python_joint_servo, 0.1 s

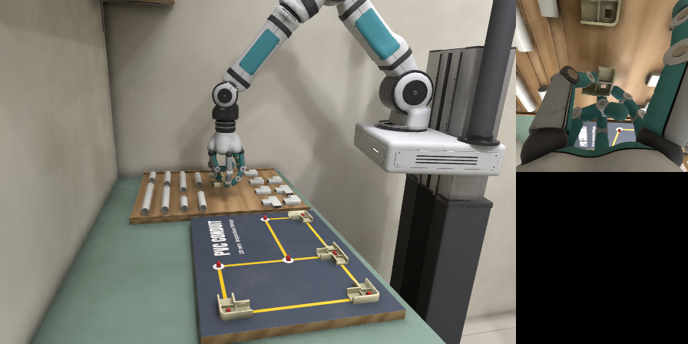R joints -3 34 108 0 38 -141, 572 31 61, 0 0 -100, -81 59 0, 30, tips 0 -23 146, 111 -36 130, 14 18 147, -14 18 147, 20 6 93. Torso joints 728. Base. Camera 468 1034 387, 1 -96 -28, -100 -1 3
arm.servo_j([-0.058, 0.592, 1.880, 0.005, 0.668, -2.454])
arm.gripper.move(0.030)
arm.move_thumb(0.000, -0.023, 0.146)
arm.move_index(0.111, -0.036, 0.130)
arm.move_middle(0.014, 0.018, 0.147)
arm.move_ring(-0.014, 0.018, 0.147)
arm.move_little(0.020, 0.006, 0.093)
torso.move(0.728)
base.move(0.000, 0.000, 0.000)

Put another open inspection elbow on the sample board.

arm.servo_j([-0.092, 0.539, 1.914, 0.003, 0.687, -2.150])
arm.gripper.move(0.015)
arm.move_thumb(0.000, -0.015, 0.143)
arm.move_index(0.112, -0.037, 0.129)
arm.move_middle(0.008, 0.013, 0.144)
arm.move_ring(-0.008, 0.012, 0.143)
